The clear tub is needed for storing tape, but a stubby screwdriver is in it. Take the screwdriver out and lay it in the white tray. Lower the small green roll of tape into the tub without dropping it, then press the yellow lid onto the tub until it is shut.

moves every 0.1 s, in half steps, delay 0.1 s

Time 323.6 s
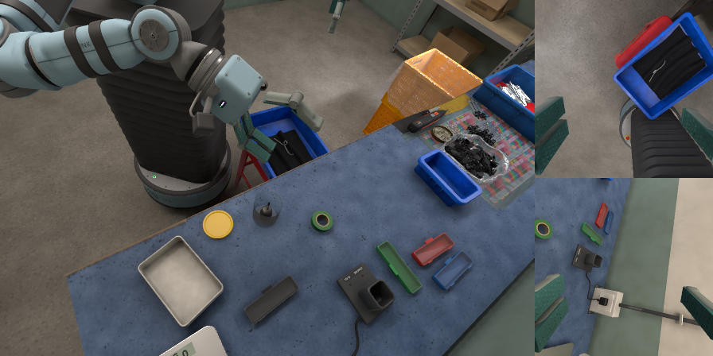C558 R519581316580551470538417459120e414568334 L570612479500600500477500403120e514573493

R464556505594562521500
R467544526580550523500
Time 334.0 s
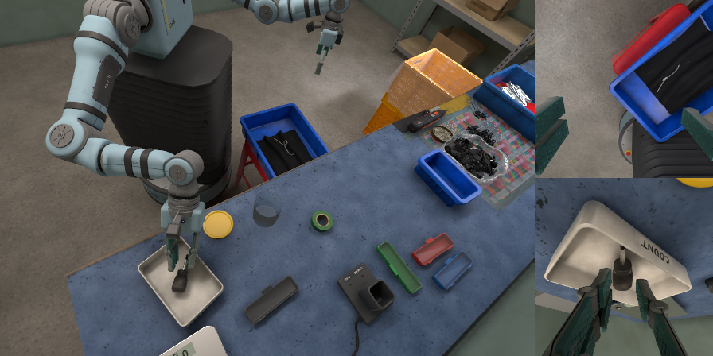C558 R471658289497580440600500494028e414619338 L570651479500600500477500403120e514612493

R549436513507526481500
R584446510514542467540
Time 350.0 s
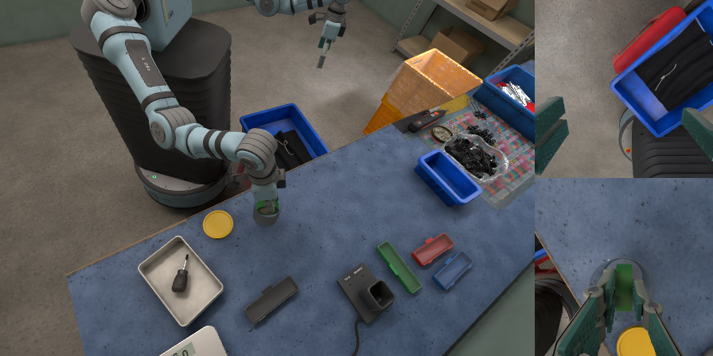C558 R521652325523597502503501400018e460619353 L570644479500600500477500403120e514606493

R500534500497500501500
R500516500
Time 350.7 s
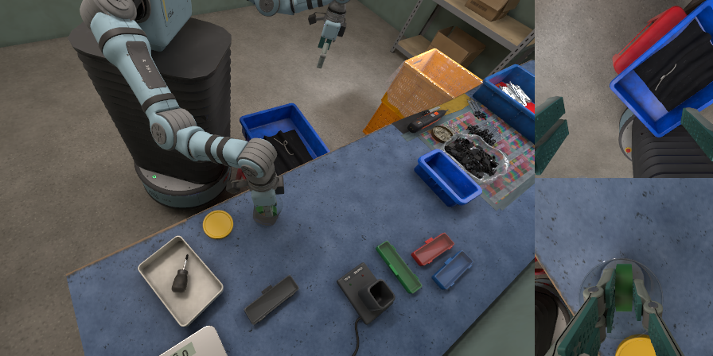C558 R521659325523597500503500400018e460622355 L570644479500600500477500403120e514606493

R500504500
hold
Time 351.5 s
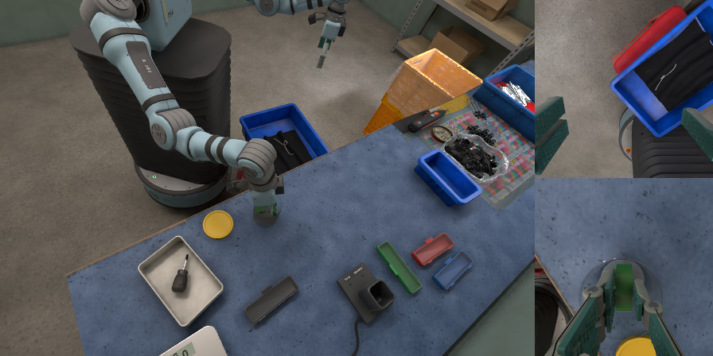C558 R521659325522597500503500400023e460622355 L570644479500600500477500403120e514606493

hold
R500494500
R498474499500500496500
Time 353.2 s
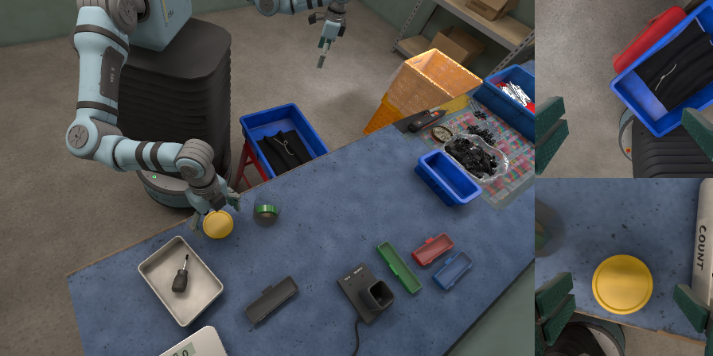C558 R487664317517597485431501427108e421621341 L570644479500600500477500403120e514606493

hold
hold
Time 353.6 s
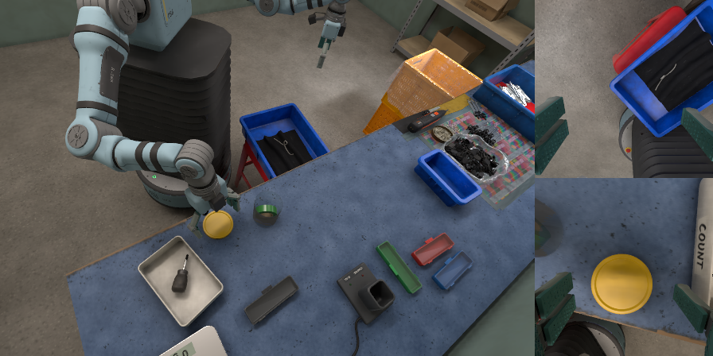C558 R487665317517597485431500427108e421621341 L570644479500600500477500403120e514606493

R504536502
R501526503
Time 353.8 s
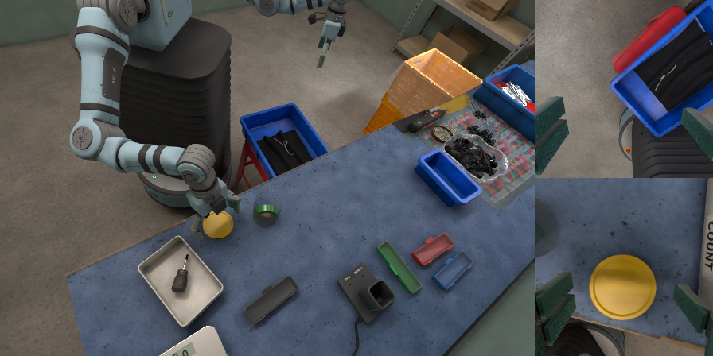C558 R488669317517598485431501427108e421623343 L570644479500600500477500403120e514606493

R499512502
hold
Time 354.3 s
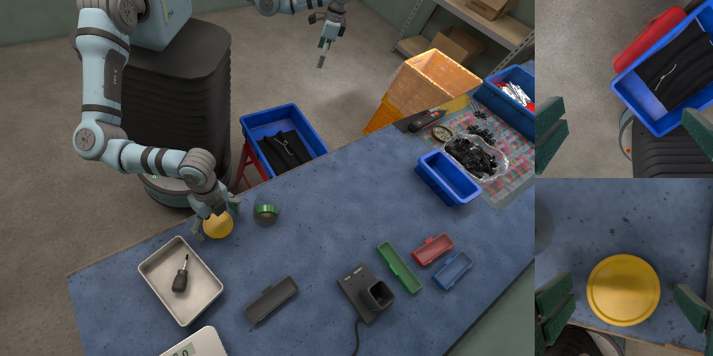C558 R488672317517597485431500427108e422625344 L570644479500600500477500403120e514606493

hold
R500500500500500500500
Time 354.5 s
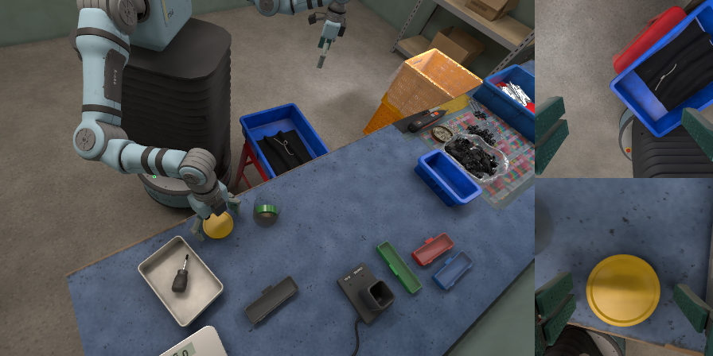C558 R488672317516597485431500428104e422626344 L570644479500600500477500403120e514606493

hold
hold
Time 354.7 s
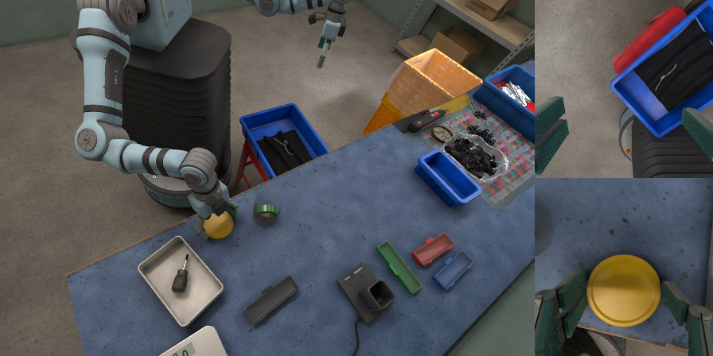C558 R488672317516597485431500428085e422626344 L570644479500600500477500403120e514606493

hold
R500496500
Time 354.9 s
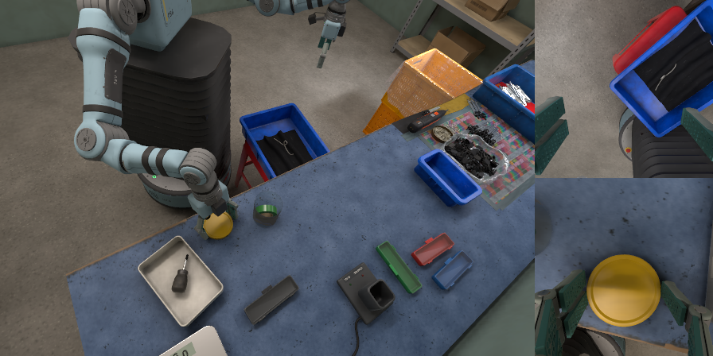C558 R488672317516597485431500428085e422626344 L570644479500600500477500403120e514606493

R502472501
R502446501
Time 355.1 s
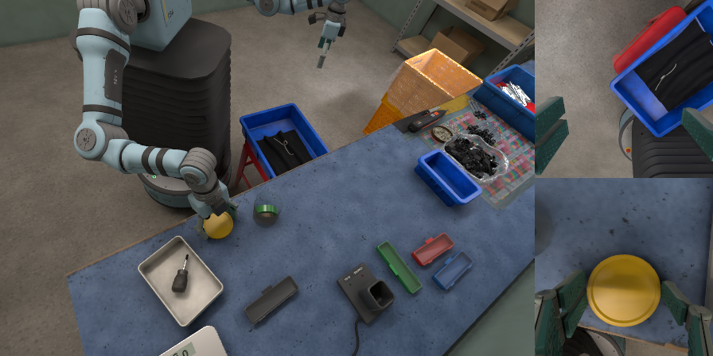C558 R488671317516597485431500428085e422625344 L570644479500600500477500403120e514606493

R511422501500492500500
R526408501500482500500
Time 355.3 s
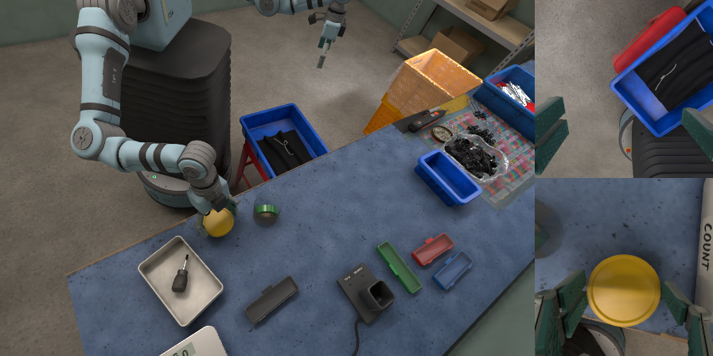C558 R488664317516597484431500427085e422623342 L570644479500600500477500403120e514606493

R554408504500466500500
R584422505500452500500
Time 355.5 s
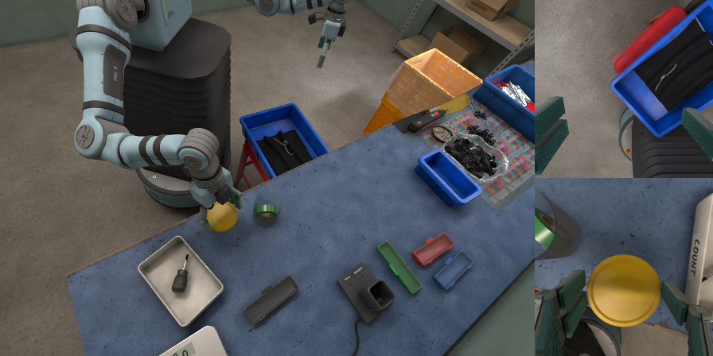C558 R491654317518597486438500422084e426620341 L570644479500600500477500403120e514606493

R609444508500446500500
R616466512496450498500
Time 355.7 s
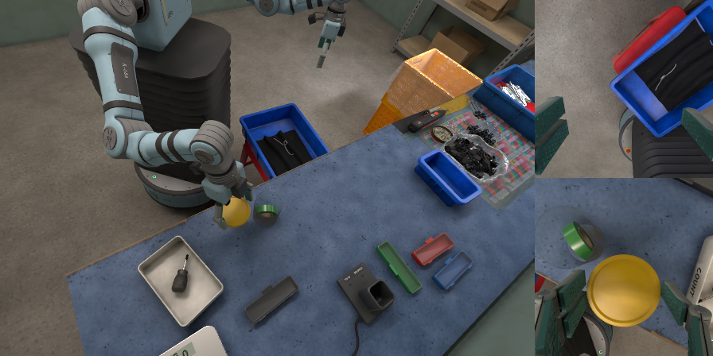C558 R501646317520598492454502411084e438620343 L570644479501600500477500403120e514606493

R597478511495464497500
R569480509495480497500
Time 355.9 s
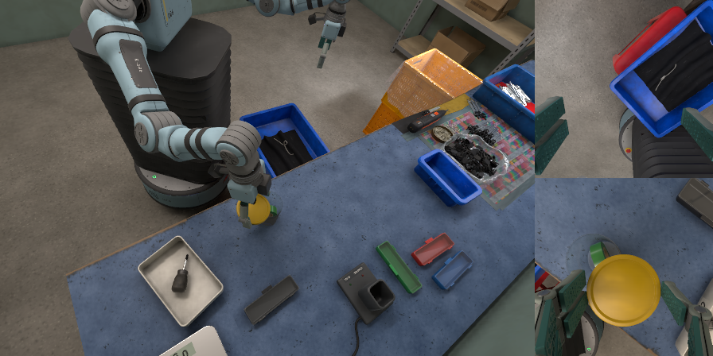C558 R513644318520598496471502404084e454617348 L570644479501600500477500403120e514606493

R533486505495492497500
R511494501
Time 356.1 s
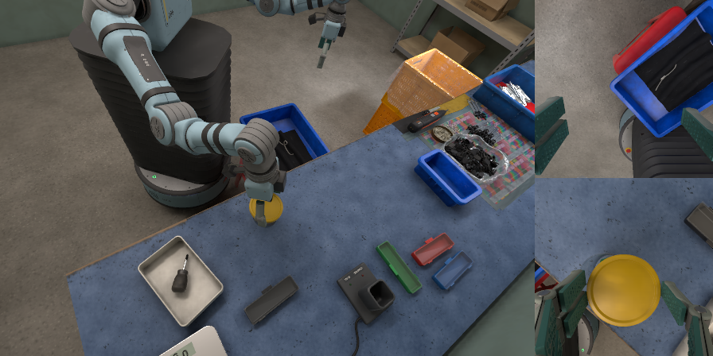C558 R519642319521598496476501403085e462613352 L570644479500600500477500403120e514606493

hold
R500500500
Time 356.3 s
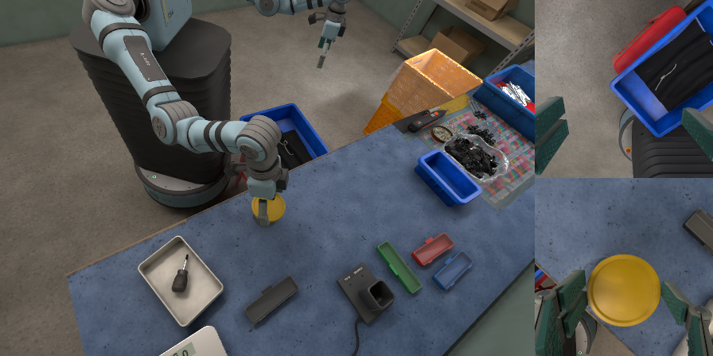C558 R519641319522597494476499403085e463613352 L570644479500600500477500403120e514606493

R501500503
R504508520500498500500
R507516532
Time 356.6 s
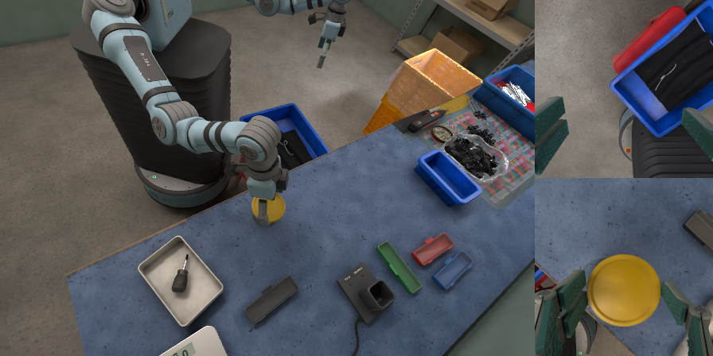C558 R520641319522597494476500403085e463613352 L570644479500600500477500403120e514606493

R506524529
R505530522
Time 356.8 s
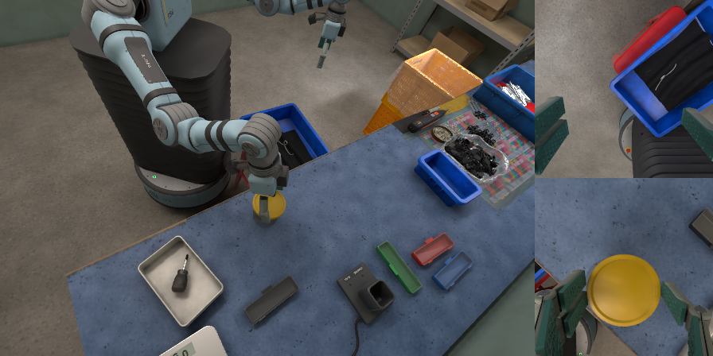C558 R520643323522597494477499403085e463616354 L570644479500600500477500403120e514606493

R503528512503500499500
R500524504
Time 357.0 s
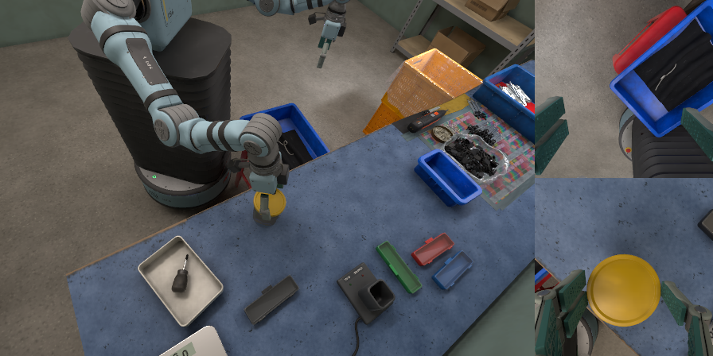C558 R521646325522597494477499403085e462619355 L570644479500600500477500403120e514606493

R498518499
R498514499
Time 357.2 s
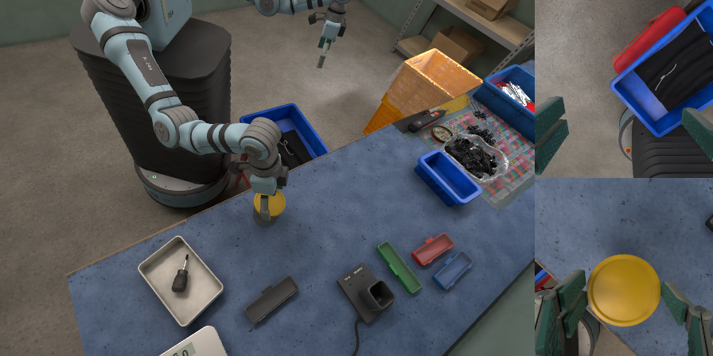C558 R521649326522597495477500403085e462620355 L570644479500600500477500403120e514606493

R500512500
R500516500
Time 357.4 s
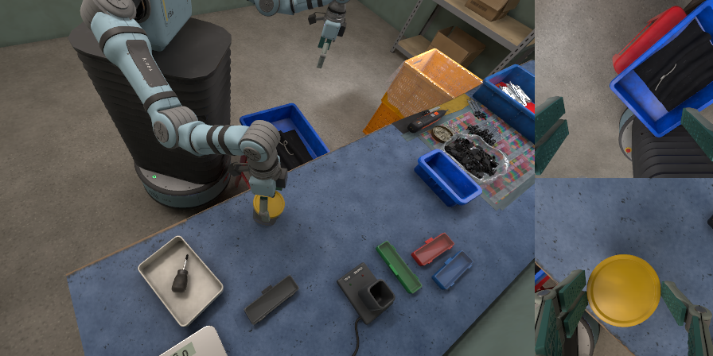C558 R521650326522597495477500403085e461620355 L570644479500600500477500403120e514606493

R501516498
R501518498
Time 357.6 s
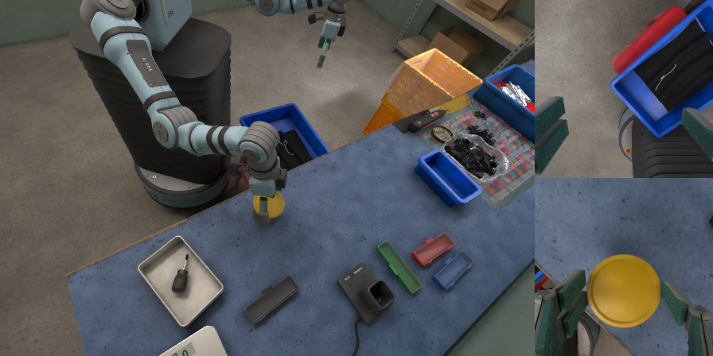C558 R521651326522597495477500403085e461621355 L570644479500600500477500403120e514606493

hold
hold
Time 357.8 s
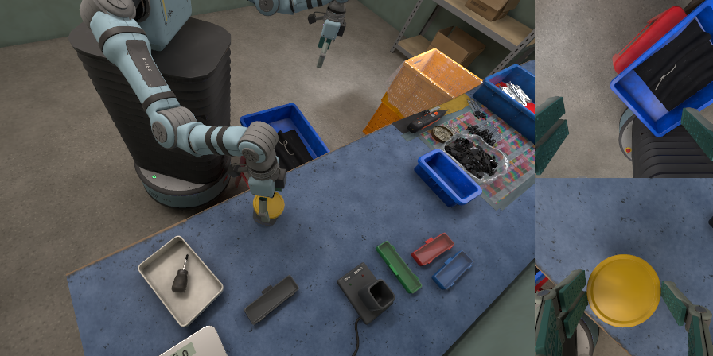C558 R521651326523597494477500403085e460621355 L570644480500600500477500403120e514606493

hold
hold
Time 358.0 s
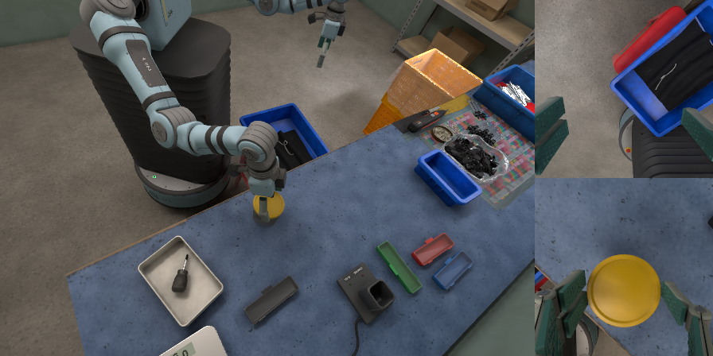C558 R521651326523597494477499403085e460622355 L570644480501600500477500403120e514606493

hold
R501508498
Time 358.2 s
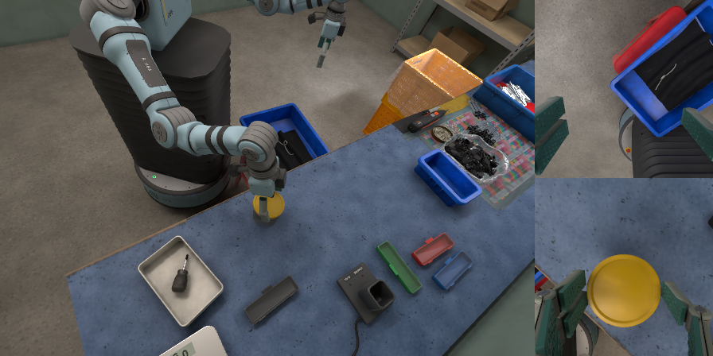C558 R521651326523597494477499403085e460621355 L570644480500600500477500403120e514606493

R501502498503500504519
R501500498
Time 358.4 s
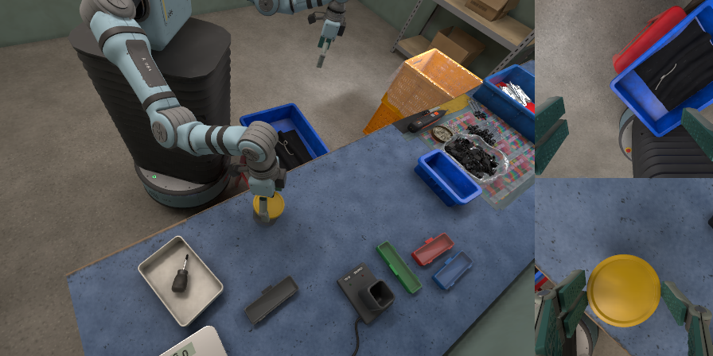C558 R521651326523597494477499403085e461621355 L570644480500600500477500403120e514606493

hold
R497502501500500500500
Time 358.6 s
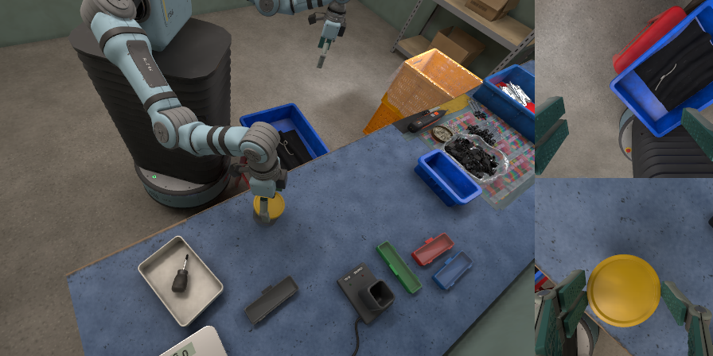C558 R521651325522597495477500403085e461621355 L570644479500600500477500403120e514606493

hold
hold
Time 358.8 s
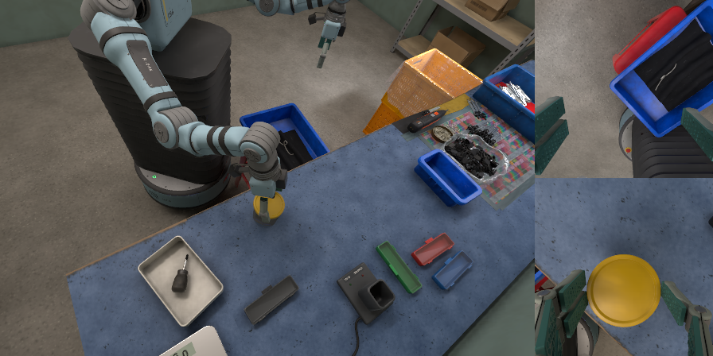C558 R521651325522597495477500403084e461621355 L570644479500600500477500403120e514606493

R500500500
hold
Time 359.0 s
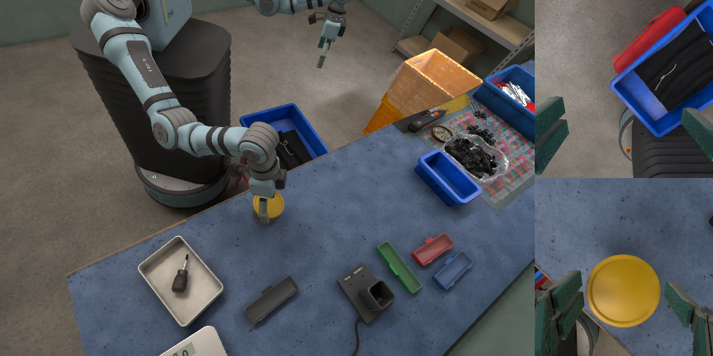C558 R521652325522597495477500403099e461621355 L570644479500600500477500403120e514606493

R500494500500500500510
R500474500498500499500
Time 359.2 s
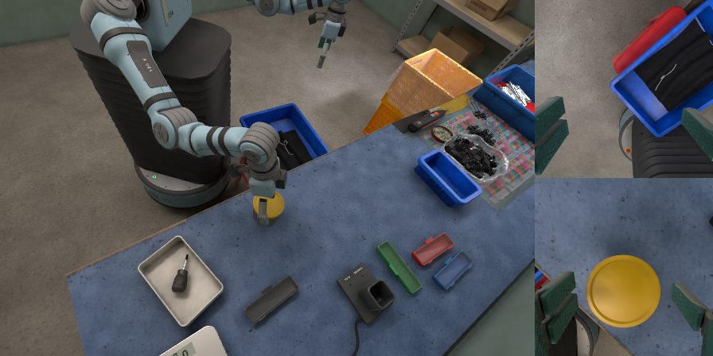C558 R521651325522597495477500403104e461621355 L570644479500600500477500403120e514606493

R496448503496500494508
R487422509484500479500
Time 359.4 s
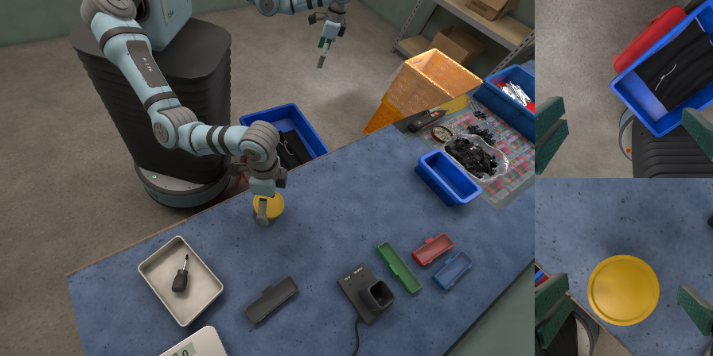C558 R521649325522597494477500403114e461620355 L570644479500600500477500403120e514606493

R476406517473500465500
R475420519474500465500
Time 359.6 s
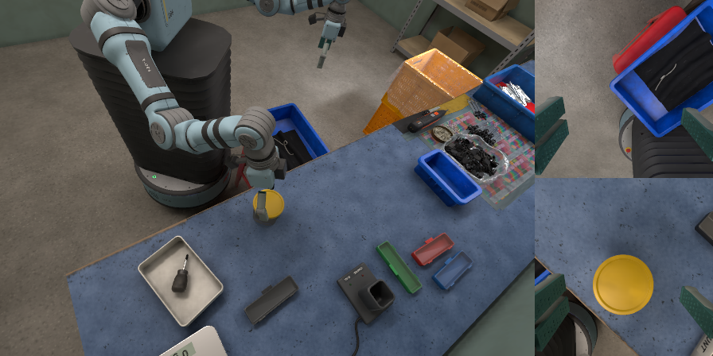C558 R520641326529595488476496403119e458621353 L570644479500600500477500403120e514606493

R481446515481498475500
R491472509491498487500
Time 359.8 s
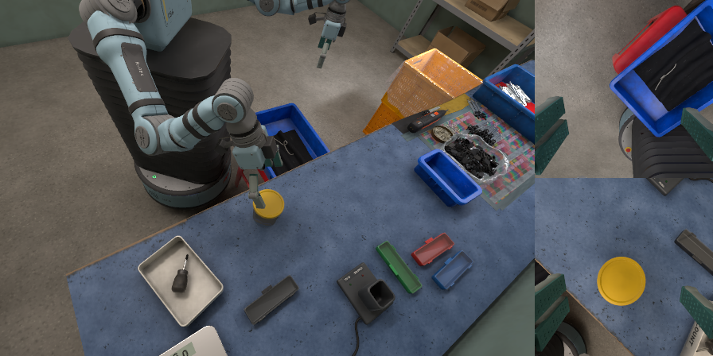C558 R517632329542588478475488404119e450623350 L570644479500600500477500403120e514605493

hold
hold
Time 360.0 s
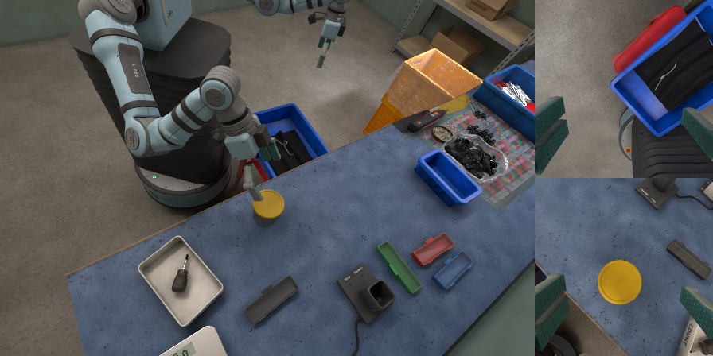C558 R516628330547584473474484405119e447623348 L570644479500600500477500403120e514605493

hold
hold
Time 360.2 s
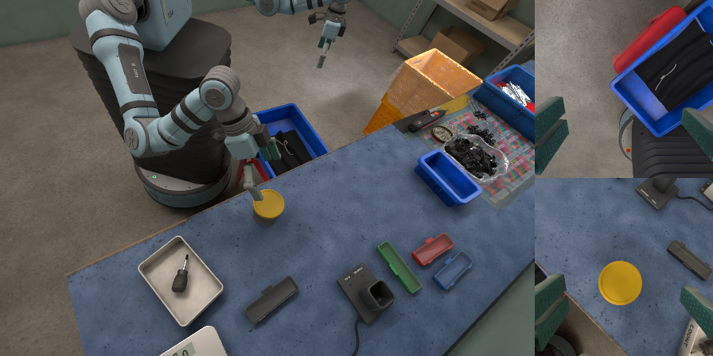C558 R516628330547584474474485404119e447623348 L570644479500600500477500403120e514606493

hold
hold
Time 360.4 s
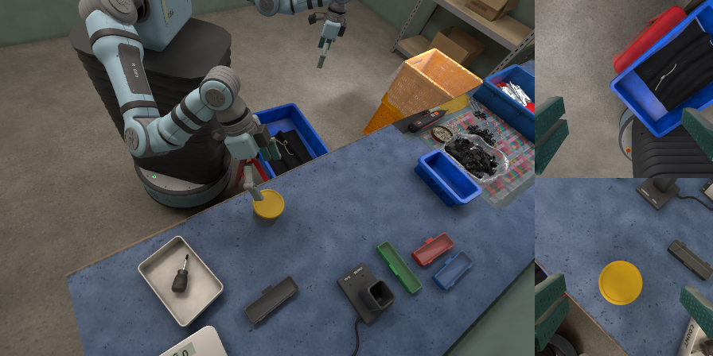C558 R516628330547585475475485404119e447623348 L570644479500600500477500403120e514606493

hold
hold
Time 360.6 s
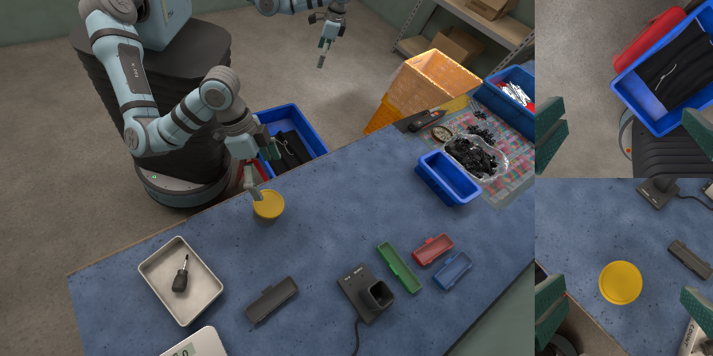C558 R516628330547585475475485404119e447623348 L570644479500600500477500403120e514606493

hold
hold
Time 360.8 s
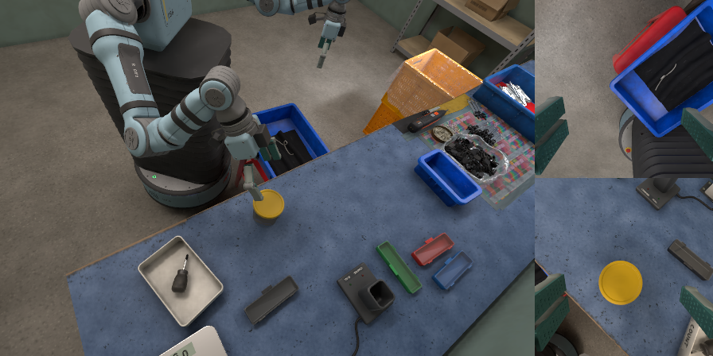C558 R516628330547585475475485404119e447623348 L570644479500600500477500403120e514606493

hold
hold
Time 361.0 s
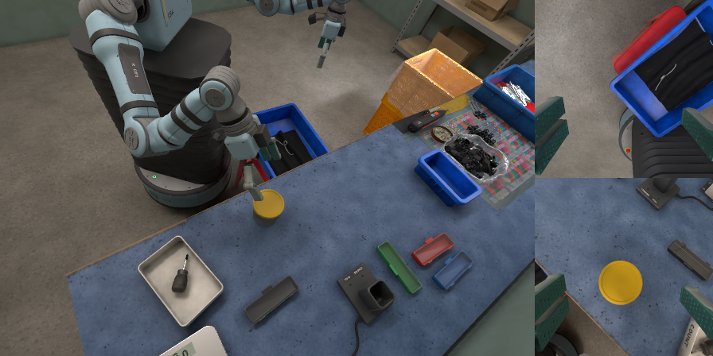C558 R516628330547585475475485404119e447623348 L570644479500600500477500403120e514606493

done
